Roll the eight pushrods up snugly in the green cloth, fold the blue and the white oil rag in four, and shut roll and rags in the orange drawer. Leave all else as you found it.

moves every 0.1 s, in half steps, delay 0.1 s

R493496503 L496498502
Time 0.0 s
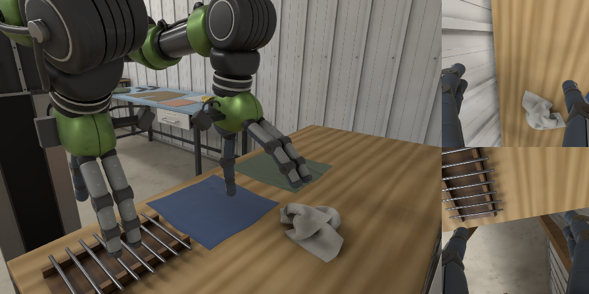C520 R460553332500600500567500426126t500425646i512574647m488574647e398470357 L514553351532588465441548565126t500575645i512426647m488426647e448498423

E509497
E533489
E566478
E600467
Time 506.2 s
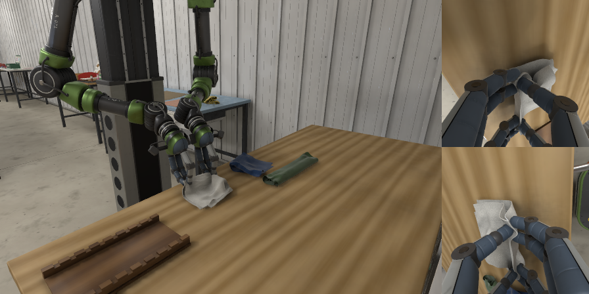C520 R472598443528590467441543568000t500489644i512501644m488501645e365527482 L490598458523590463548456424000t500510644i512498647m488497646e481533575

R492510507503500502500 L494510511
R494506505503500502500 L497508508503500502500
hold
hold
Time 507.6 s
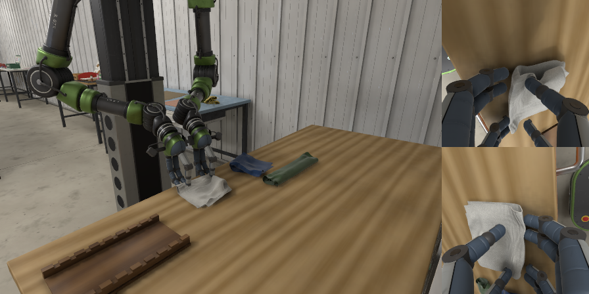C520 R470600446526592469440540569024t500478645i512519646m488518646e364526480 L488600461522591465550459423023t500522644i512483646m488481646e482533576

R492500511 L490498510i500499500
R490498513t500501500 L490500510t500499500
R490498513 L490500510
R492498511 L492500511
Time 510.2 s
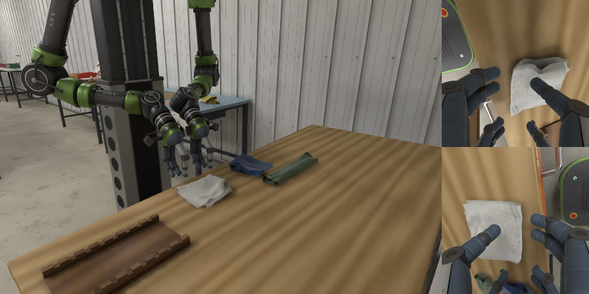C520 R466593449520595475439532573040t500471646i512528646m488528647e361525480 L485593465518595473553468422041t500529645i512472646m488471646e482533578

R497462448516510512500 L539462504516490512500
R497462440516512512500 L548462503516488512500
R496462435516512512500 L550462503518488513500
R495462434517512510500 L552462501518488513500
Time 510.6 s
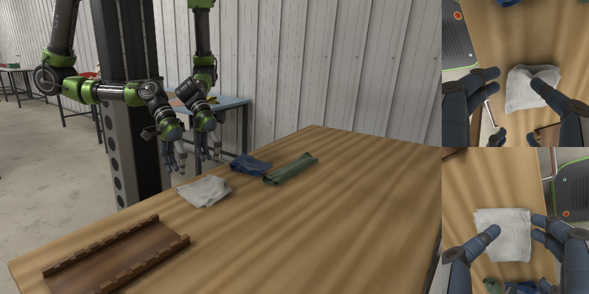C520 R466587442513598483442522578040t500471646i512528646m488528647e366526488 L491587466513598482559478422041t500529645i512472646m488471646e480533576

R496462432517510510500 L552464504518488513500
R495462434516510512500 L550464503516486512500
R495464436516510512500 L549466504516488512500
R496468442514510511500 L543468502514488511500
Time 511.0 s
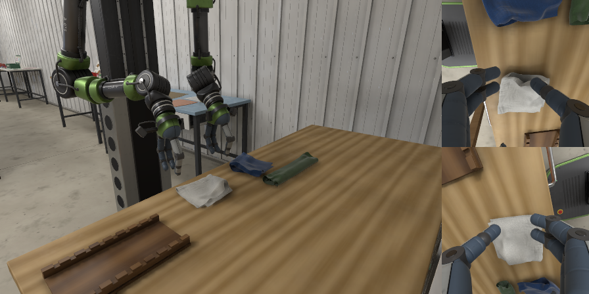C520 R465581432506599492446510583040t500471646i512528646m488528647e377530493 L499581467506599492566490425041t500529645i512472646m488471646e478534570

R496474455511508508500 L535474504511492508500
R496482469508506506500 L523482502508494506500
L513488502505496504500
R498494493 L506494502
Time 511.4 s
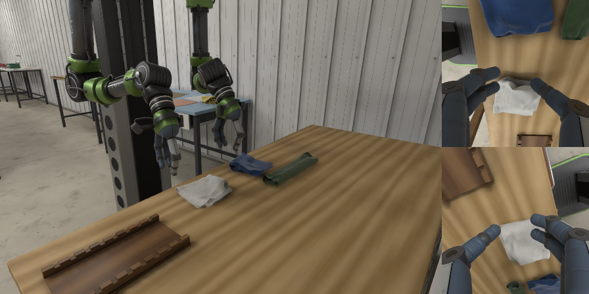C520 R464577423501600499449501586040t500471646i512528646m488528647e386532491 L505577467501600499570499428041t500529645i512472646m488471646e478535564

hold
hold
hold
hold
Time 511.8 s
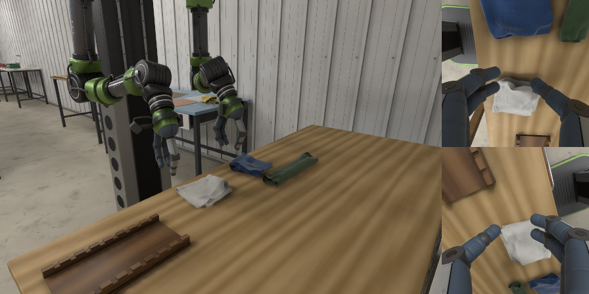C520 R464576422500600500450500587040t500471646i512528646m488528647e387533490 L506577467500600500570500429041t500529645i512472646m488471646e478535563

B496498500
B488493500
R496498505500500500500 B479487500
R491496506500500500500 B470482500
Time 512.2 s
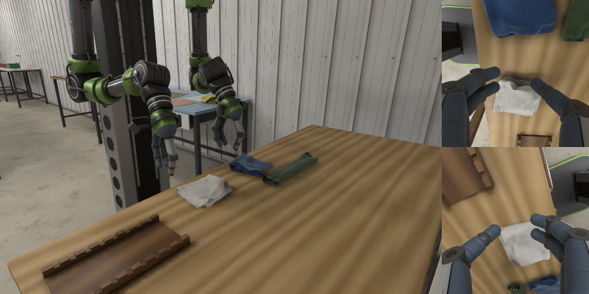C520 R462577423500600500450500587040t500471646i512528646m488528647e385533491 L504577468499600500571501429041t500529645i512472646m488471646e475535564

B462478500
R492498501 B456474501
B451470501
B447468500
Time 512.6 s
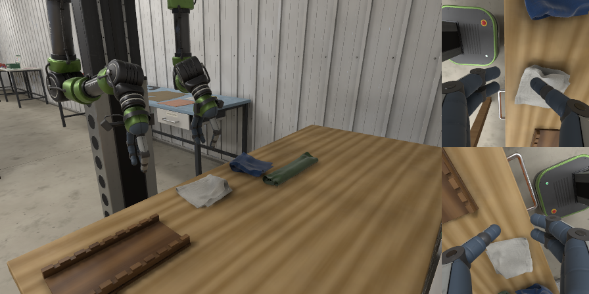C520 R441576428500600500450500587040t500471646i512528646m488528647e367533495 L483576473500600500571500429041t500529645i512472646m488471646e458535568

B444467500
B442466500
B441465500
B442465500
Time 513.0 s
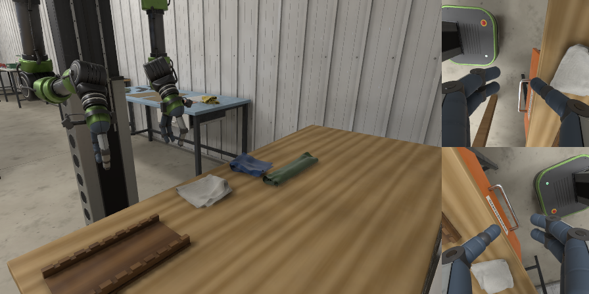C520 R414576434500600500450500587040t500471646i512528646m488528647e341533500 L456577478500600500571500429041t500529645i512472646m488471646e431535574

B444466501
B448469501
B453472500
B459475500
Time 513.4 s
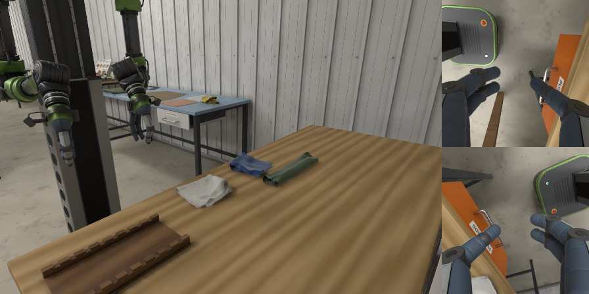C520 R386576440500600500450500586040t500471646i512528646m488528647e313533506 L428576484500600500571500429041t500529645i512472646m488471646e403535580

B465479500
B473484500
B482489500
B490494500
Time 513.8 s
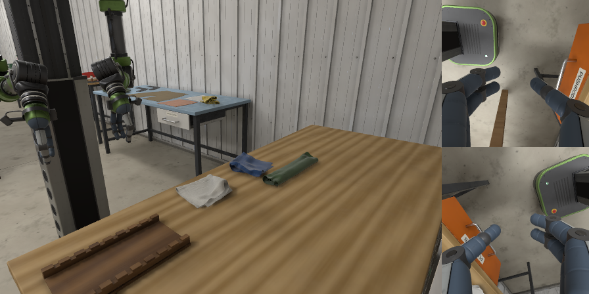C520 R370576443500600500450500587040t500471646i512528646m488528647e295533510 L412576488500600500571500429041t500529645i512472646m488471646e385535584

hold
hold
hold
hold
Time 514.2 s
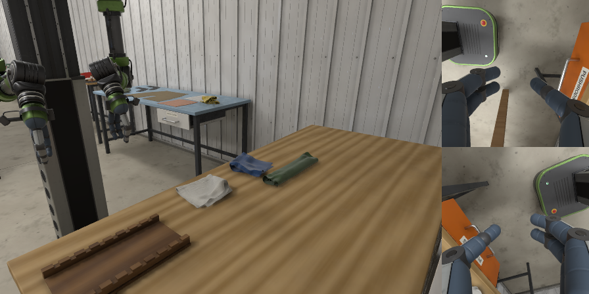C520 R369576443500600500450500586040t500471646i512528646m488528647e292533510 L411577488500600500571500429041t500529645i512472646m488471646e382535584

hold
hold
hold
R499504502
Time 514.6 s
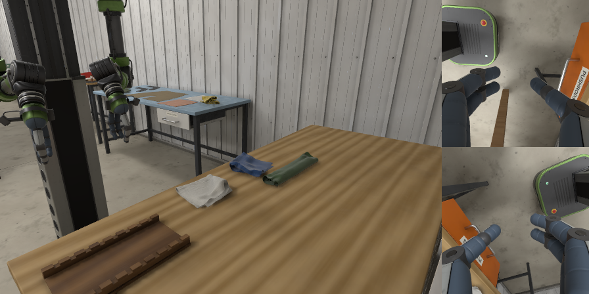C520 R369576443500600500450500586040t500471646i512528646m488528647e292533510 L411577488500600500571500429041t500529645i512472646m488471646e382535584

R502508501e501510498 L502498501e500510497
R502514501e500516500 Le501516496
R499520502e500524500 Le501524496
R499524502e500528500 Le502528494
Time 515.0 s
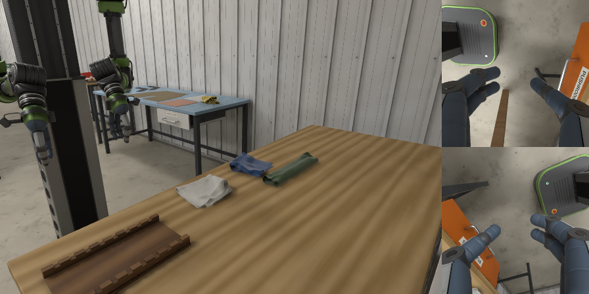C520 R369578443500600500450500586040t500471646i512528646m488528647e292534510 L411577488500600500571500429041t500529645i512472646m488471646e382536584

R499530502e500532500 Le502534491
R499536502e500538500 Le502538491
R499540502e500542500 Le501544488
R499544502e500548500 Le504548485
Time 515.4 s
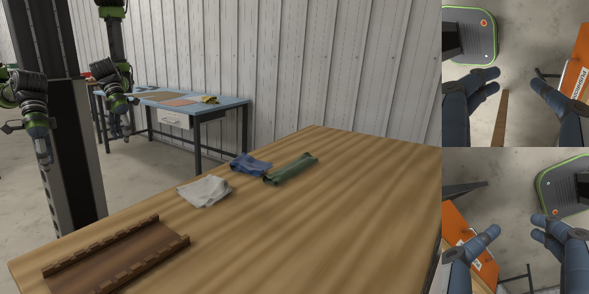C520 R369583443500600500450500586040t500471646i512528646m488528647e293539510 L411576488500600500571500429041t500529645i512472646m488471646e383541583

R499548502e500550500 Le503552482
R499552502e500554500 Le504554481
R499554502e500556500 Le504556478
R499556502e500556500 Le505556476
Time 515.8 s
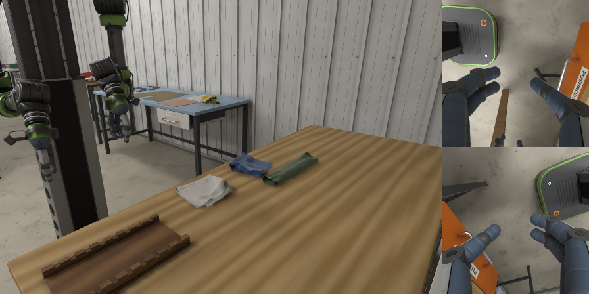C520 R369591443500600500450500586040t500471646i512528646m488528647e293547510 L411576488500600500571500429041t500529645i512472646m488471646e383549581

R499558502e500556500 Le505556474
R499560502e499556502 Le505556474
R499560502e499556502 Le506556472
R499560502e499556502 Le506554469
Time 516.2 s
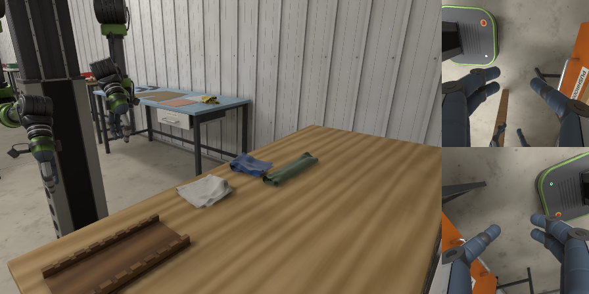C520 R369601443500600500450500586040t500471646i512528646m488528647e293556510 L411577488500600500571500429041t500529645i512472646m488471646e384558577

R499558502e500556500 Le507554468
R499556502e500556500 Le505554466
R499552502e500556500 Le506554465
R499550502e500556500 Le508552463
